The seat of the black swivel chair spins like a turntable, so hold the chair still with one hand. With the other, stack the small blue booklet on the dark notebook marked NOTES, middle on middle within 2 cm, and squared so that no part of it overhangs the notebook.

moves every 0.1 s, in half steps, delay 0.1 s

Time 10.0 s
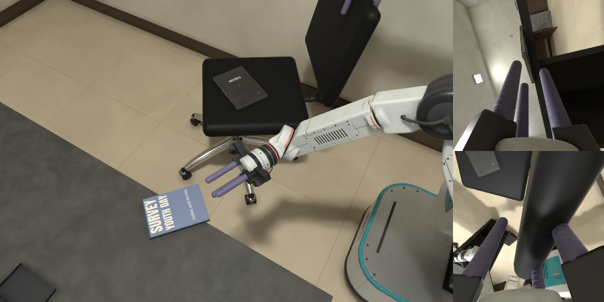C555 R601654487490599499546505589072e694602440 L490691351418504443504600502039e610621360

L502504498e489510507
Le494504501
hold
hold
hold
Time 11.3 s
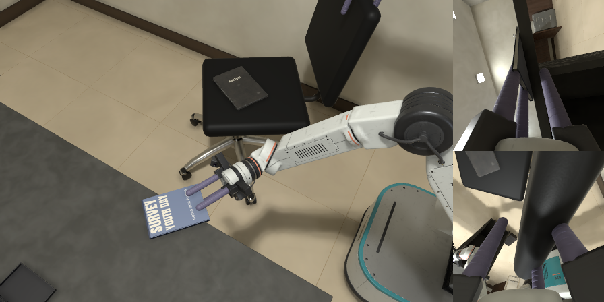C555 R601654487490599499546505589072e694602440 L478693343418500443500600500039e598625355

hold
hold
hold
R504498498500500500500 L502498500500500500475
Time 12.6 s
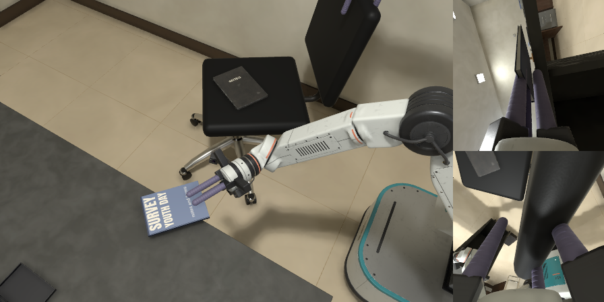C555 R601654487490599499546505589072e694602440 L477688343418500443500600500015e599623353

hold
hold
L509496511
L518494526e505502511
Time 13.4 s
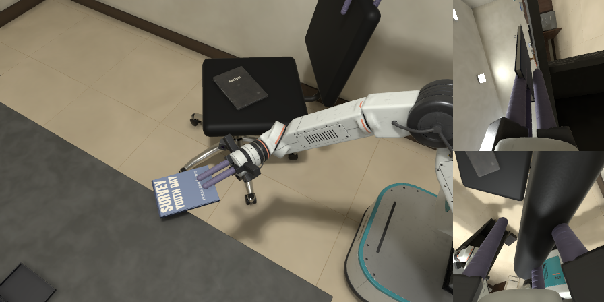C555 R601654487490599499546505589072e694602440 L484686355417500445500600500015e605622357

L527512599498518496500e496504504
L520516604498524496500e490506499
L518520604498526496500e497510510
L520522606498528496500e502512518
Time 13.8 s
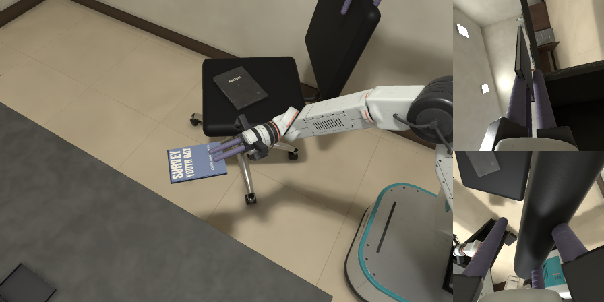C555 R601654487490599499546505589072e694602440 L490689378410503457504600499015e606622359

L520522606501528494500e502512518
L520522606501526492500e484512502
L518522604499526490500e467514489
L519524602501528490500e472516493
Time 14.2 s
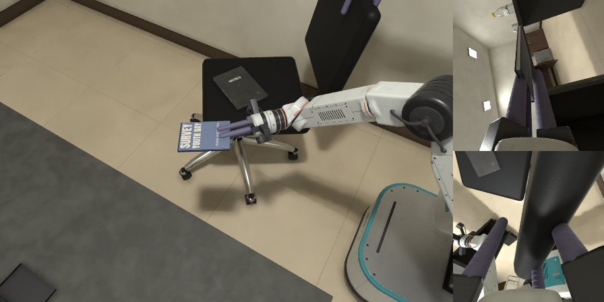C555 R601654487490599499546505589072e694602440 L494695402403508476509600497015e606624362

L518526604501528488500e482518504
L520528606501526484500e481520508
L520528606502526482500e479522508
L520530604500526482500e477526508
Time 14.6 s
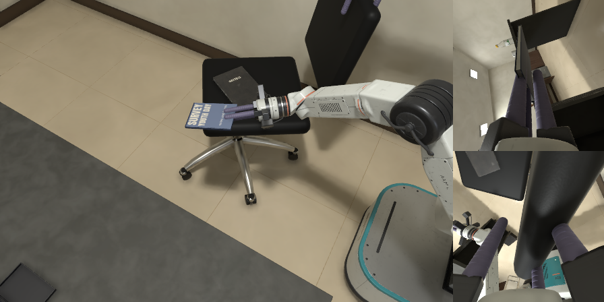C555 R601654487490599499546505589072e694602440 L499702426402519495519598495015e602628362

L518528604500526482500e477530510
L520530604500528482500e477534512
L522530605500528484500e477536514
L523530603499528486500e478540518
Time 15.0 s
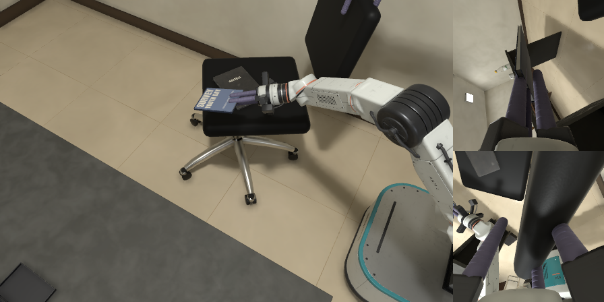C555 R601654487490599499546505589072e694602440 L503709449406532514531594489015e598633365

L523530603501530488500e480544522
L523530603501530492500e482550524
L527530603501532492500
L527532603501532494500
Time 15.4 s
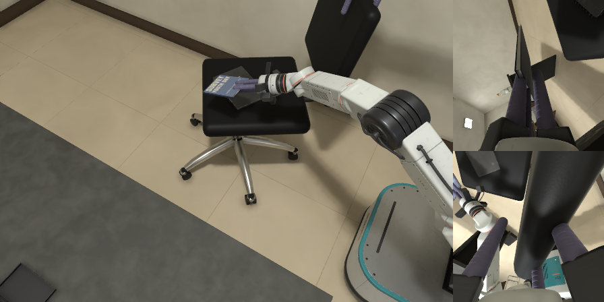C555 R601654487490599499546505589072e694602440 L508716473415540533536591481015e594642369

L527530603500532496500
L527532601502532496500e489572533
L527530597502530496500e489580531
L524534589500528496500
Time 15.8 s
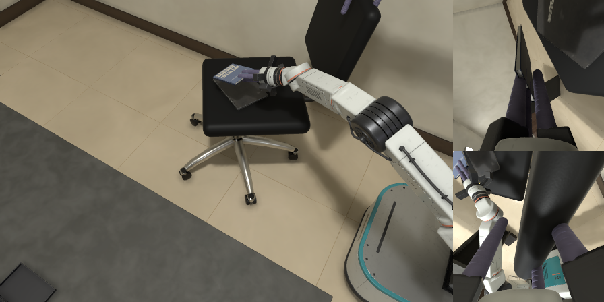C555 R601654487490599499546505589072e694602440 L514724496427544552535590473015e593655377

L518538566500522496500
L511540537502512498500
L505534514502506500500
L502524500
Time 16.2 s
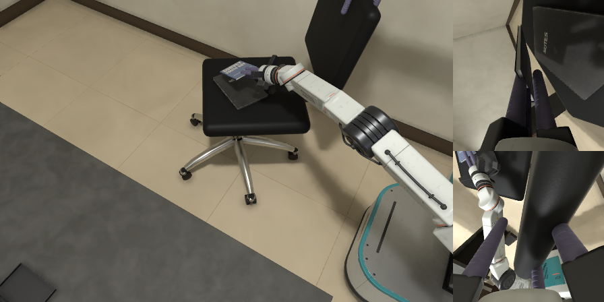C555 R601654487490599499546505589072e694602440 L518733509435546561533589468015e593670383

L500510496
hold
hold
hold
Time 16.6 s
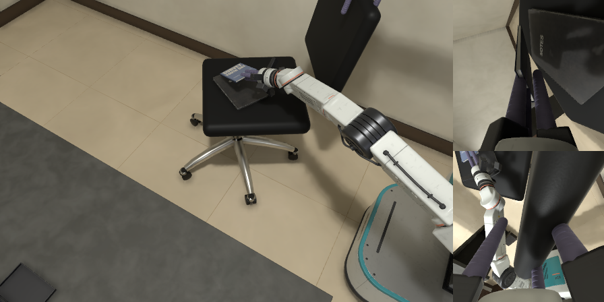C555 R601654487490599499546506589072e694602440 L518736509435546561533589468015e593672384

hold
L501496494
hold
L500496496502500500500
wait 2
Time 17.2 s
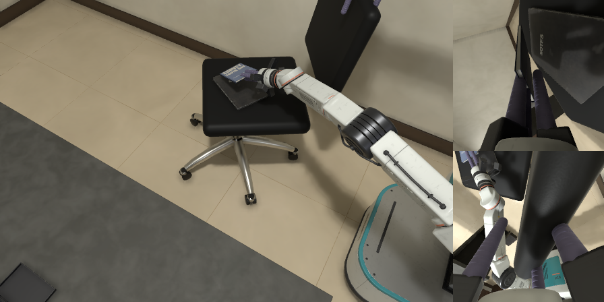C555 R601654487490599499546506589072e694602440 L518736508435546561533589468015e593672383

L502506496
L502518496
L502522496
L500520496500498500510
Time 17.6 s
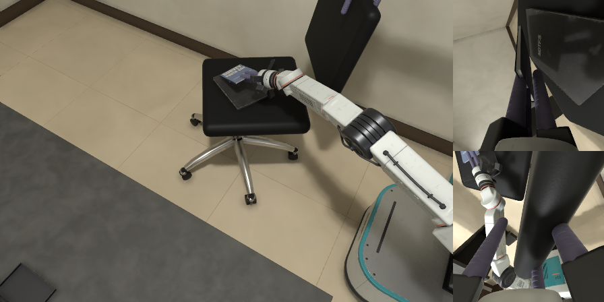C555 R601654487490599499546506589072e694602440 L518737508436546561533589468015e593673384

L499512492500498500503
L495504486500500500524
L492500481
L496504482500500500529
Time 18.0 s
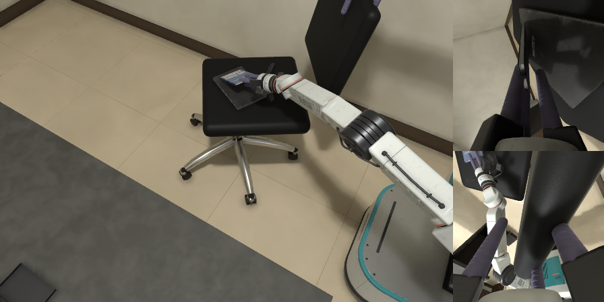C555 R601654487490599499546506589072e694602440 L517742508435546561533589469025e593674384

L502508482
L508512479498500498500
L514516477495500493500e487496489
L518518478493500493500
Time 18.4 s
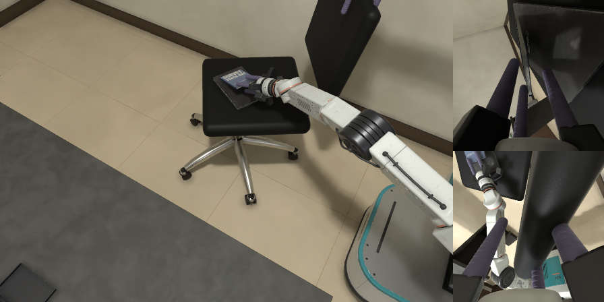C555 R601654487490599499546506589072e694602440 L517744504435546561533589468049e592672382

L522522480493500493500
L524520480495500493500
L522512478496500496500
L520504478
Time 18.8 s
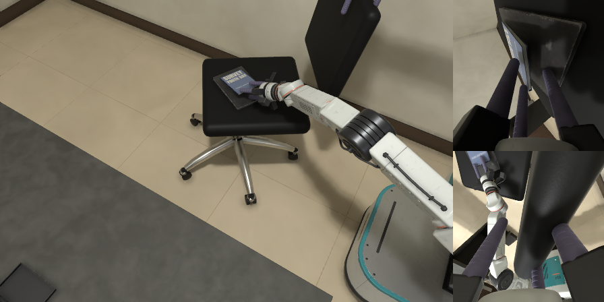C555 R601654487490599499546506589072e694602440 L521749499438553558538585463049e590669380

L522490478498500498500
L522480478
L518472482
L513474485
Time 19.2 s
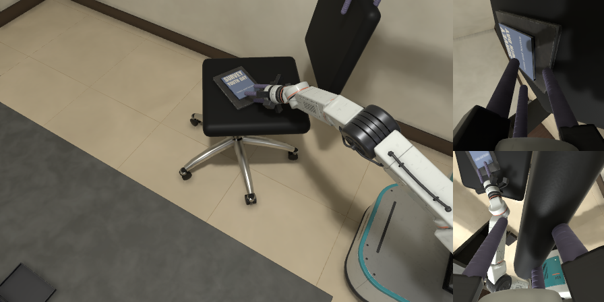C555 R601654487490599499546506589072e694602440 L526748495439554558539584462049e590662377

hold
L502494496
L502498498
hold
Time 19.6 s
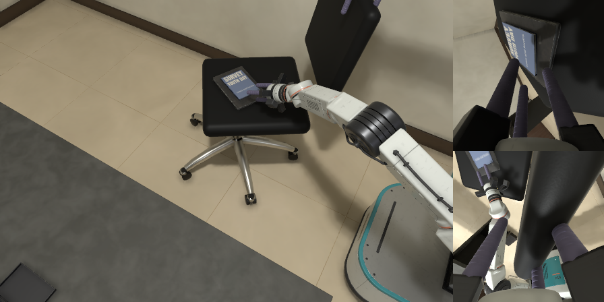C555 R601654487490599499546506589072e694602440 L527745493439555557539584462049e590658376

hold
hold
hold
L502498500
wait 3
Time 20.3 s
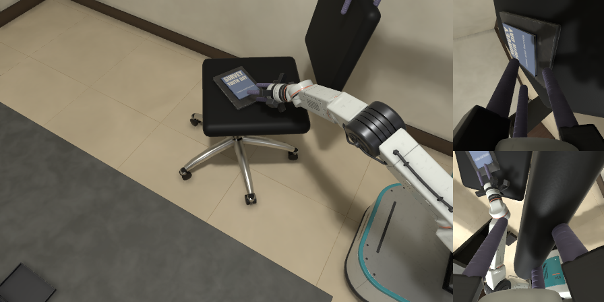C555 R601654487490599499546506589072e694602440 L527745494439555557539584462049e590659376

R502498498500500500540 L505488492502500500506
R504498498500500500540 L509476489502500500519
R502498496500500500540 L516460483e500470484
R502498496500500500540 L522450480500498500533e504460480
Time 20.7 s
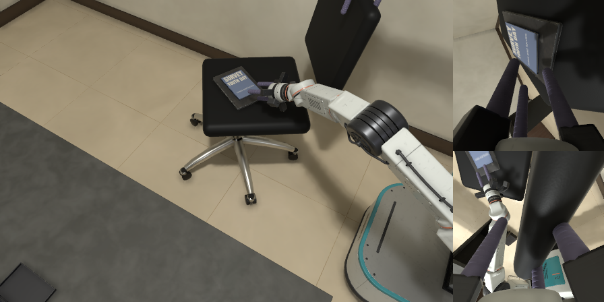C555 R601655487490599499546505589083e694602440 L529742492439554558539584463054e590656375

L522442476e508452477
R500496498 L524444476500500500512e510452477
R502482498 L524446478e512456477
R504462498 L520450478500500500504e512462479
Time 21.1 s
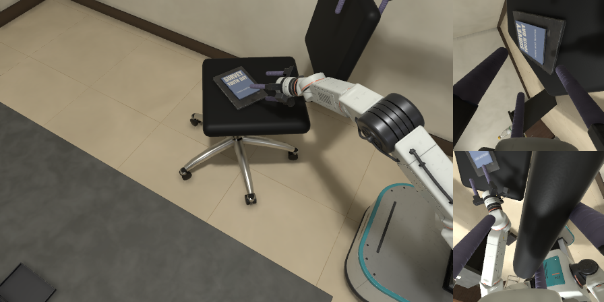C555 R602654487490599499546506589114e694602440 L534730487439554558539584463094e592645369

R506436497 L516462483e509472485
R508416497 L509476489e505486492
R510410497 L505488494e500496498
R510412499
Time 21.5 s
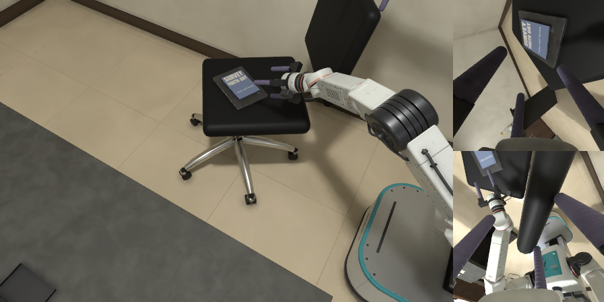C555 R603641487489599499546506589114e693602441 L537723484438554558539584463098e594638365

R508426499
R506448499
R504474498
R502492498
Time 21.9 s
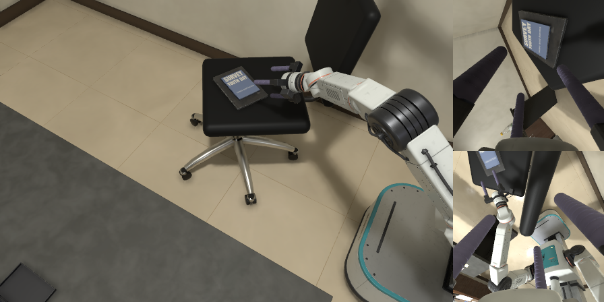C555 R604625487489599499546506589114e688604442 L537723484439554558539584463098e594638365

R500498496
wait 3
R500498496
R499498494
hold
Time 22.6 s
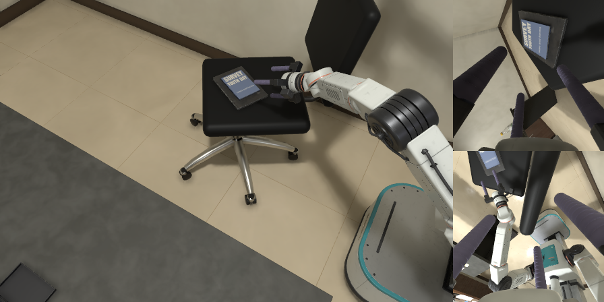C555 R604625487490599499546506589114e687604443 L537723484439554558539584463098e594638365

hold
hold
hold
hold
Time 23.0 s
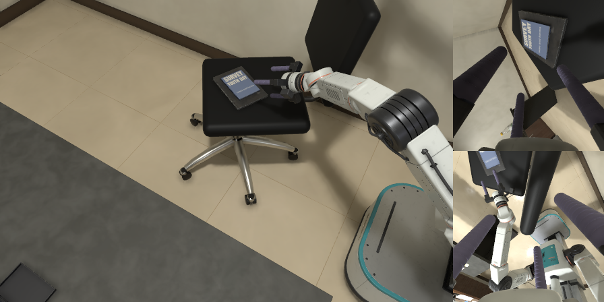C555 R604625487490599499546506589114e687604442 L537723484439554558539584463098e594638365

hold
hold
hold
hold
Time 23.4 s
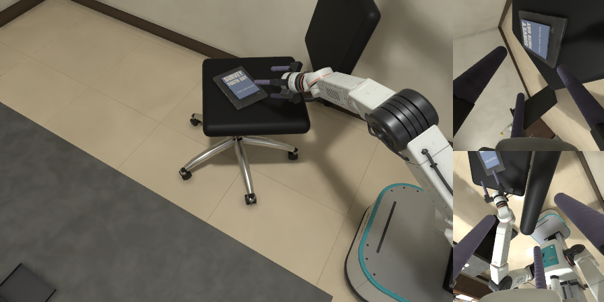C555 R604625487490599499546506589114e687604442 L537723484439554558539584463098e594638365

hold
hold
hold
hold
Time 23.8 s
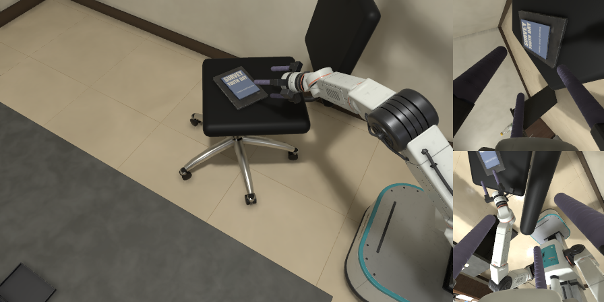C555 R604625487490599499546506589114e687604442 L537723484439554558539584463098e594638365

done
